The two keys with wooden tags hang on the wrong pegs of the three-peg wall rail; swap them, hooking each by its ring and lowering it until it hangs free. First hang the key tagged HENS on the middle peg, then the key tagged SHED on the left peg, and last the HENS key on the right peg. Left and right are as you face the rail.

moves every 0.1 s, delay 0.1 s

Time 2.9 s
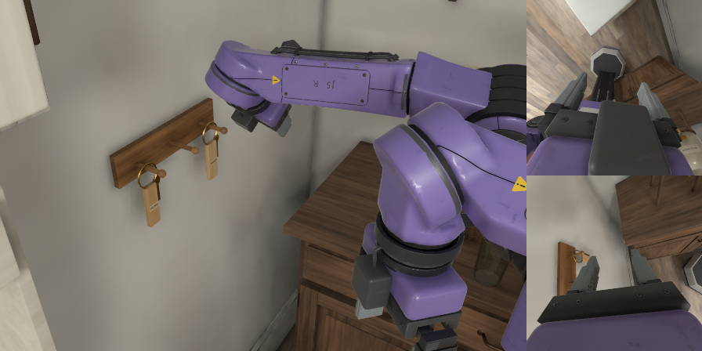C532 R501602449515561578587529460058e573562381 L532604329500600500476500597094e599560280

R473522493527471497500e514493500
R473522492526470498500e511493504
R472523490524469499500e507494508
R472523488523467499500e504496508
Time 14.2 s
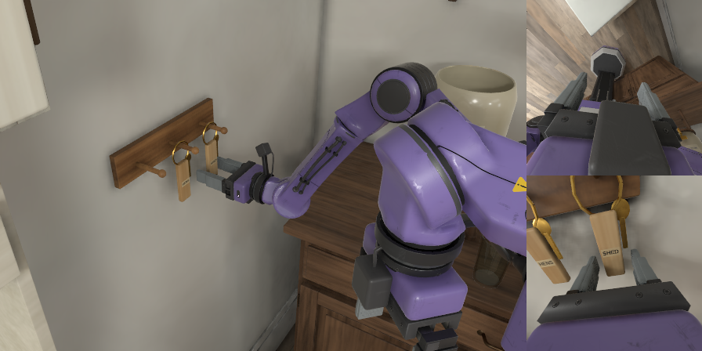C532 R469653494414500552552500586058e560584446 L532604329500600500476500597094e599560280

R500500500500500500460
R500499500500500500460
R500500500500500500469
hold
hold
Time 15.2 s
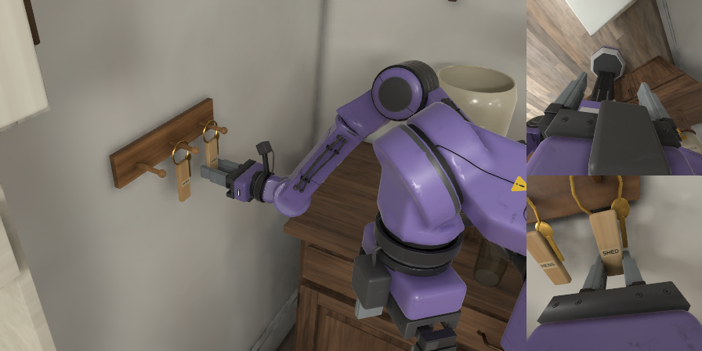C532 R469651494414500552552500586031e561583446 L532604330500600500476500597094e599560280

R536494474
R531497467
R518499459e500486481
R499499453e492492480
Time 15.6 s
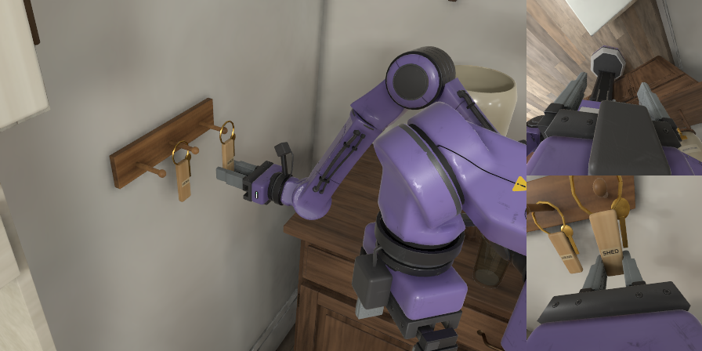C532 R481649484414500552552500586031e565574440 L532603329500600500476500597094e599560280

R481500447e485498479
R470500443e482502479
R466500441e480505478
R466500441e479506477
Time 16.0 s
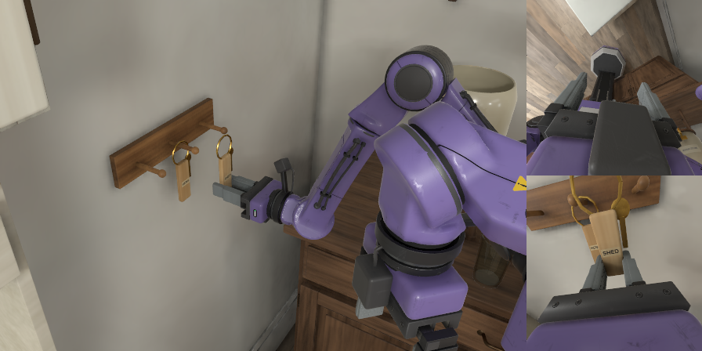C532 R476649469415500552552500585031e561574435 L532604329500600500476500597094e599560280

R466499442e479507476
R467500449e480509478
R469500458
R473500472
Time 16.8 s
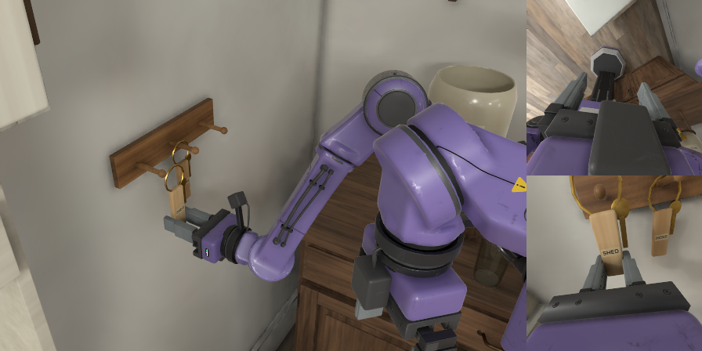C532 R457649443415500552552500585031e550580424 L532604329500600500476500597094e599560280

hold
hold
R496500502
R491500505
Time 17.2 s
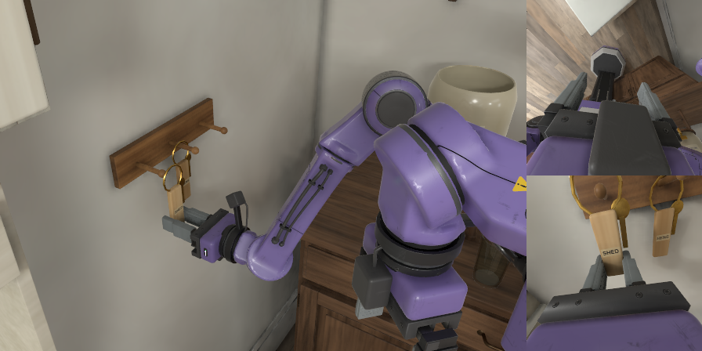C532 R456649443414500552552500586031e550580424 L532604329500600500476500597094e599560280

R482500511
R476500515
R472501517
R472502516
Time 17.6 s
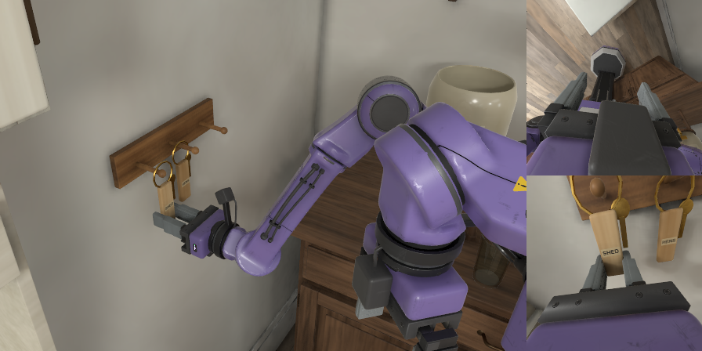C532 R449649447415500552552500585031e548584427 L532604329500600500476500597094e599560280

R478506513
R485510508
R493510504
R497508501
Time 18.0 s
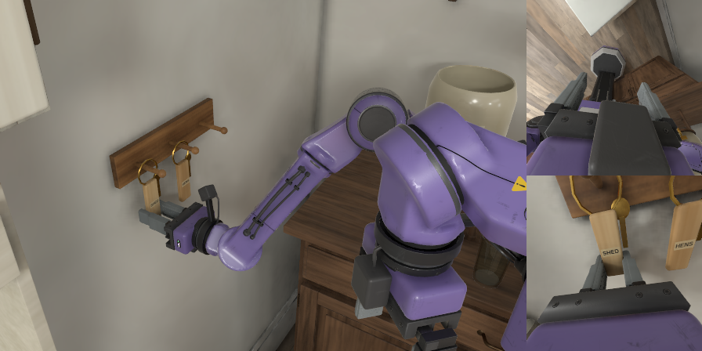C532 R443652451415500552552500585031e545589428 L532604329500600500476500597094e599560280

hold
R500503500500500500527
hold
hold
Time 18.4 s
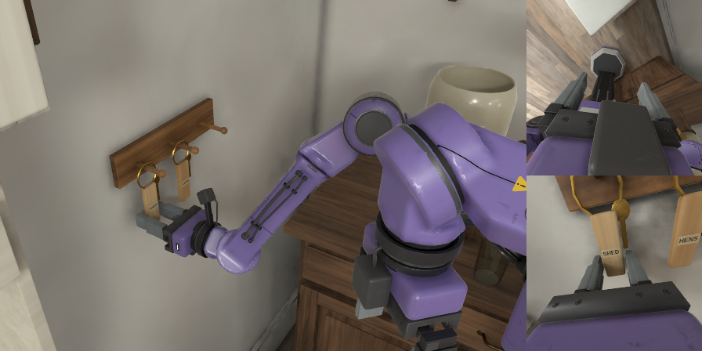C532 R442653451414500552552500586056e545590428 L532604329500600500476500597094e599560280

hold
hold
hold
R505499497
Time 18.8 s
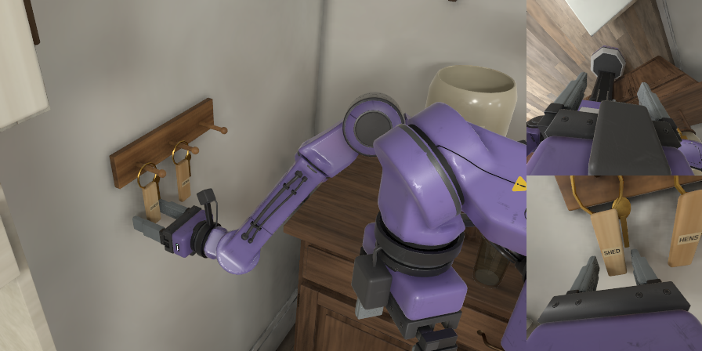C532 R442653451414500552552500586058e545590428 L532604329500600500476500597094e599560280

R512499494e503492495
R523499489e506486493
R533500488e509482493
R540499497e512480499
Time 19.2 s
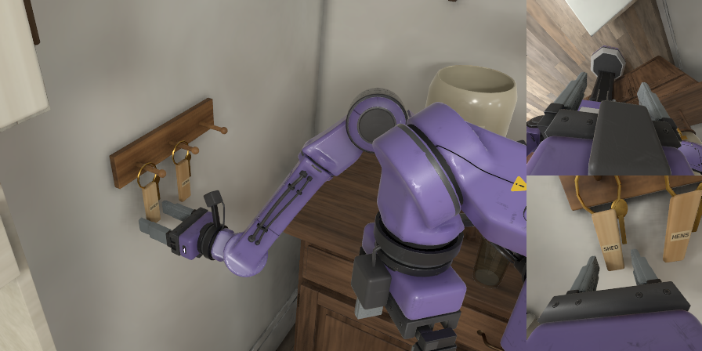C532 R449653448414500552552500586058e546586426 L532604329500600500476500597094e599560280

R542499511e515481506
R539499530e517485515
R533500544e518490521
R518500551e514498523
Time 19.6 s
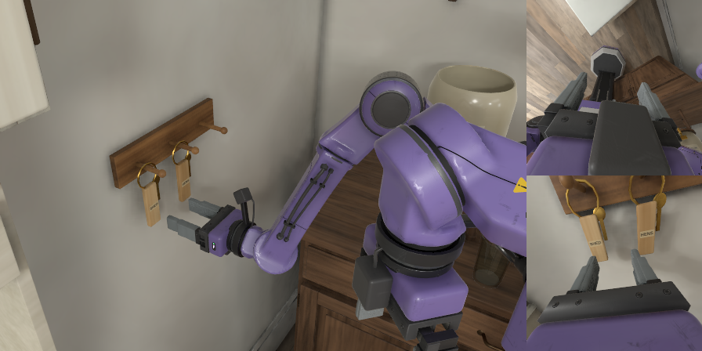C532 R462653455414500552552500586058e552581430 L532604329500600500476500597094e599560280

R502501548
R486500539
R478500529
R478500519
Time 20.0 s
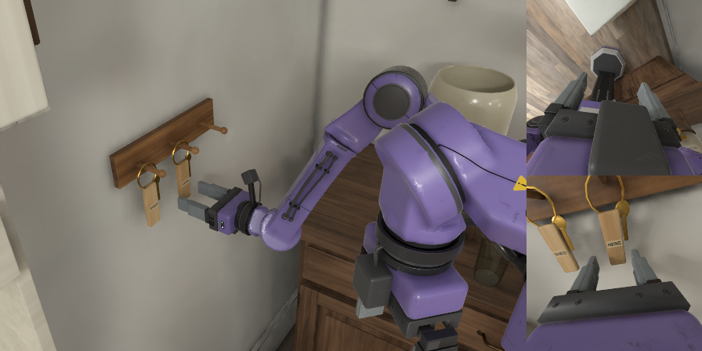C532 R461653469414500552552500586058e554582436 L532603330500600500476500597094e599560280

R484500511
R491499505
hold
hold
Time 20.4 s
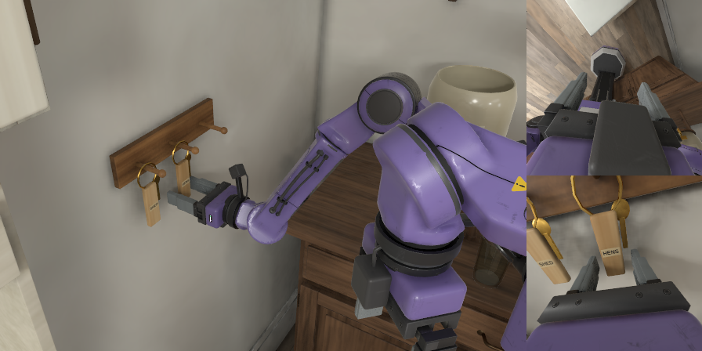C532 R456653473414500552552500586058e553586438 L532604329500600500476500597094e599560280

hold
hold
R500500500500500500460
R500500500500500500460
R500500500500500500460
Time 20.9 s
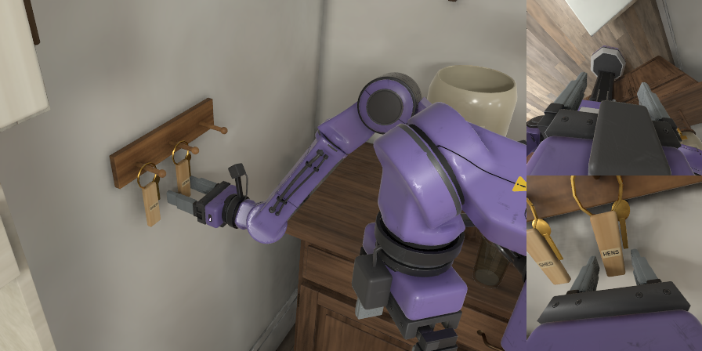C532 R456653473414500552552500586033e553586438 L532604329500600500476500597094e599560280

R500500500500500500490
R501497499500500500490
R502493498500500500490
R508489495
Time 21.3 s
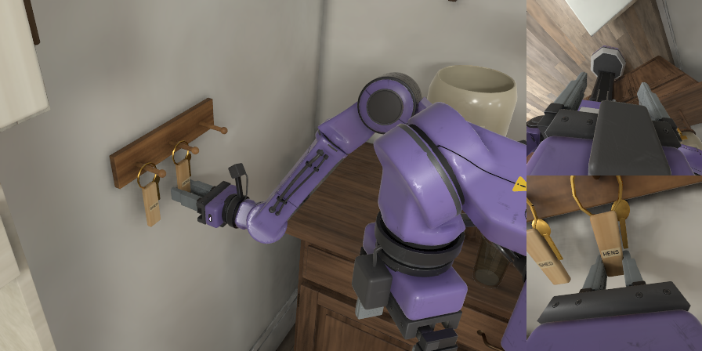C532 R456652472414500552552500586031e553585438 L532604329500600500476500597094e599560280

R518487489
R530489484e513478491
R539493479e513476488
R544497486e513479490
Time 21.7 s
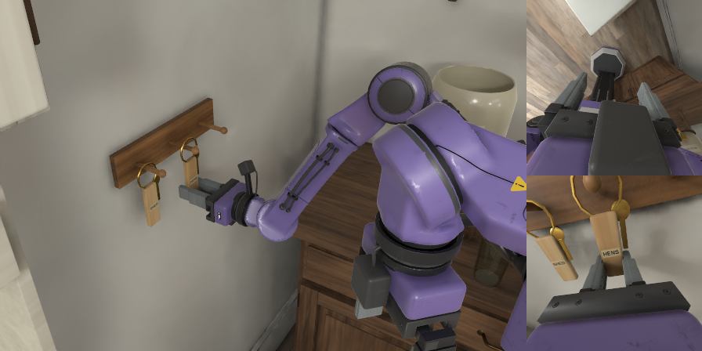C532 R464649468414500552552500586031e557579436 L532604330500600500476500597094e599560280

R544499499e515483496
R540500518e516488504
R536500536e517492511
R530500544e515496514
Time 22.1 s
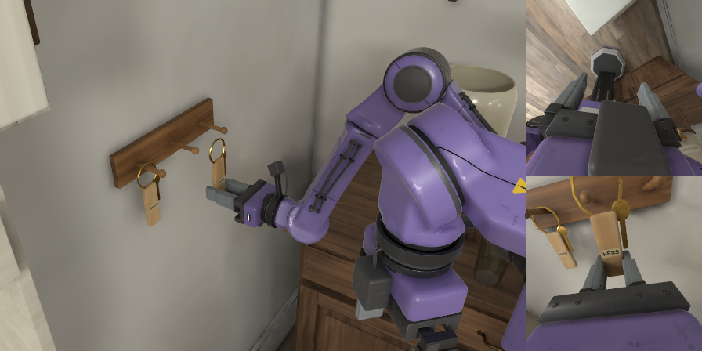C532 R476648469414500552552500586031e561574435 L532604329500600500476500597094e599560280

R522500544
R512500535
R502500524
R497500513
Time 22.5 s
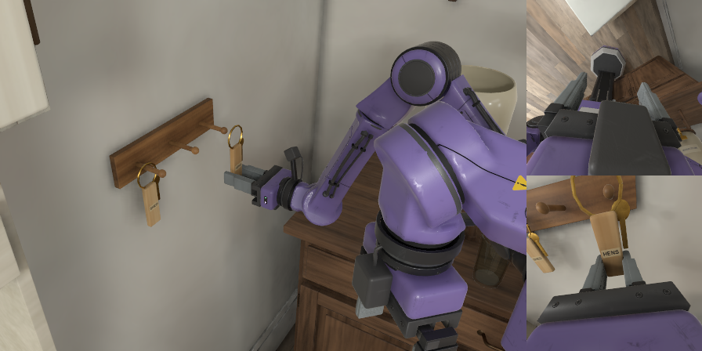C532 R483649483414500552552500586031e566574440 L532604330500600500476500597094e599560280

hold
R499500502
hold
hold
R497500502
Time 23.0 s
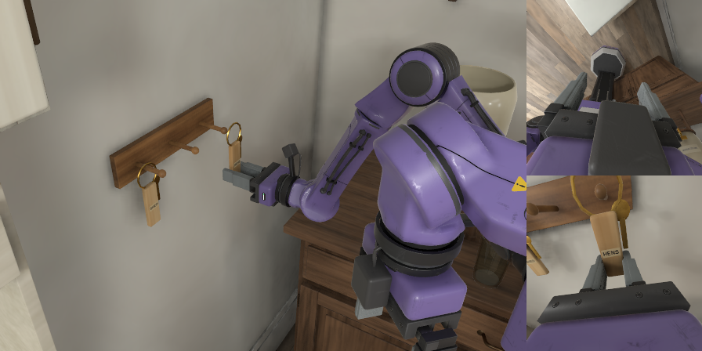C532 R482649485414500552552500586031e566575442 L532604329500600500476500597094e599560280

R492500505
R483500511
R476500515
R472500517
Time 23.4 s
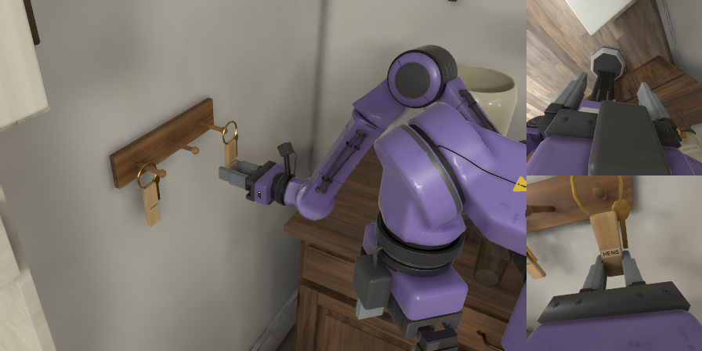C532 R479649488415500552552500585031e566576443 L532604329500600500476500597094e599560280

R472502517
R478506513
R485510509
R493511504
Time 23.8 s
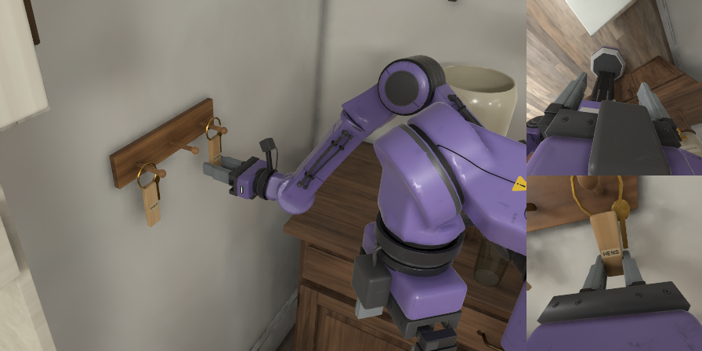C532 R470650493415500552552500585031e563581446 L532604330500600500476500597094e599560280

R497508502
R500504500
R500502499500500500527
hold
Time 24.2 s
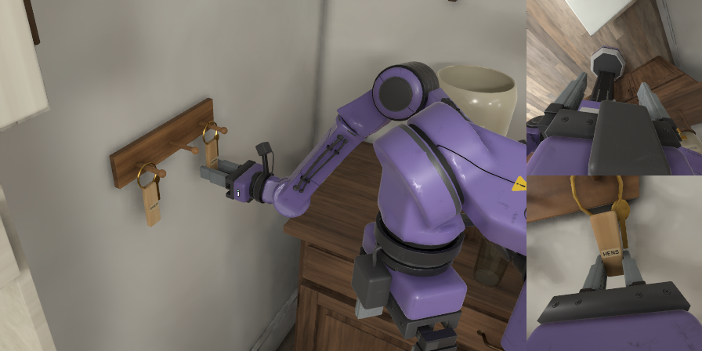C532 R469653494414500552552500586041e561584447 L532604329500600500476500597094e599560280

hold
hold
hold
hold
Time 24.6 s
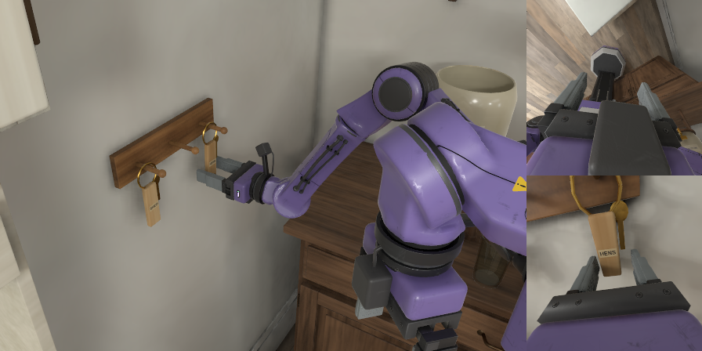C532 R469653494415500552552500585058e561585447 L532604329500600500476500597094e599560280

R505499498e499496495
R511499494
R521499487
R531500480
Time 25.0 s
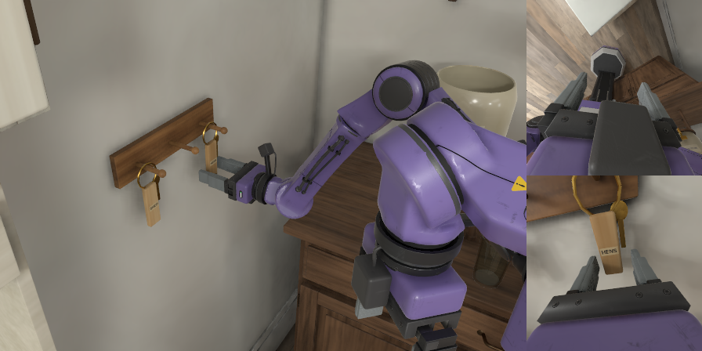C532 R472653492414500552552500586058e562583446 L532604330500600500476500597094e599560280

R542500475
R548500471
R546499473
R539499476
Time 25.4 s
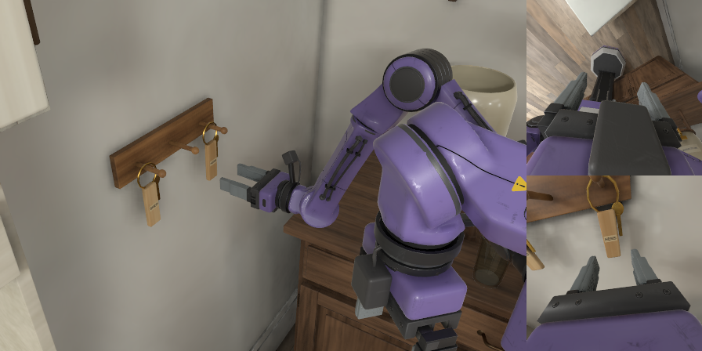C532 R485653484414500552552500586058e564578443 L532604329500600500476500597094e599560280

R528499483
R518500489
R509500494
hold
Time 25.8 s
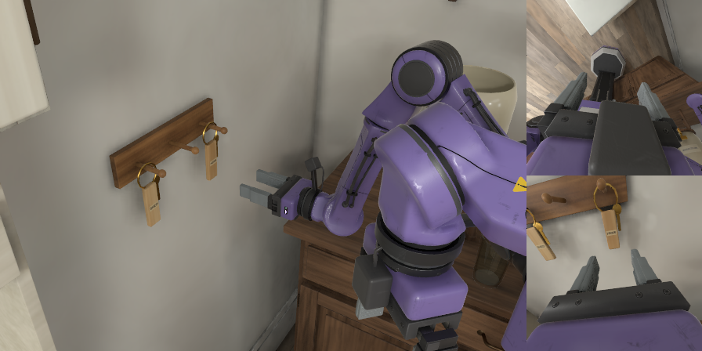C532 R494653479415500552552500585058e566573440 L532604329500600500476500597094e599560280

R501500499
hold
hold
hold
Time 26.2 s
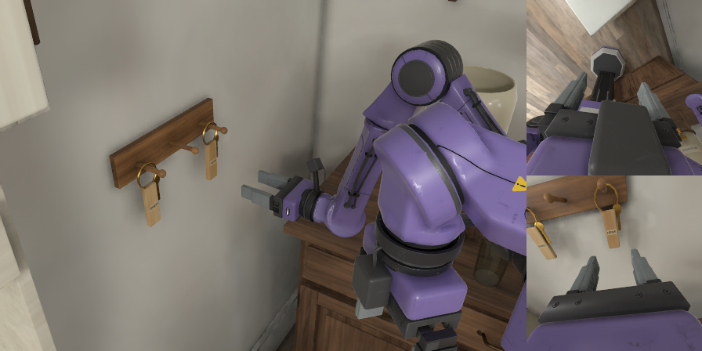C532 R495653478415500552552500585058e566573439 L532604329500600500476500597094e599560280

hold
hold
hold
hold
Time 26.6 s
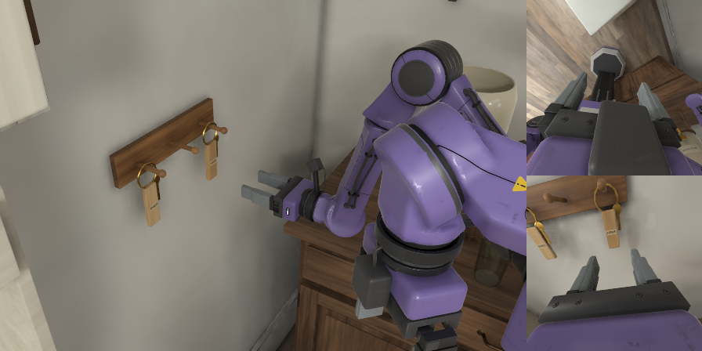C532 R495653478415500552552500585058e566573439 L532604329500600500476500597094e599560280

done
